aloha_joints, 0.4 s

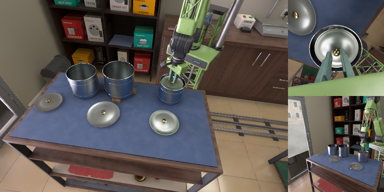R joints -15 28 139 0 13 33, 559 136 1041, 0 0 -100, -30 -95 0, 24. Torso joints 755. Base. Camera 1205 392 1610, -57 -39 -72, -62 78 6
[-0.266, 0.494, 2.422, -0.001, 0.223, 0.570, 0.23, 0.755, 0.000, 0.000, 0.000]

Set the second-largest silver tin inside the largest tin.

[-0.164, 0.448, 2.341, 0.000, 0.349, 0.476, 0.15, 0.755, 0.000, 0.000, 0.000]
